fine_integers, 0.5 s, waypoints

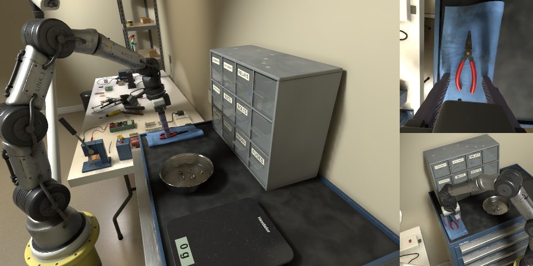R 341 257 35, 12 0 -99, 0 -100 0, 56. Camera 248 -502 435, 25 84 -49, 95 -31 -5
34095,25721,3471,31337,13,1931,5554

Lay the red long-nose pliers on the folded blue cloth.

33404,25164,12141,31343,11,1944,7956
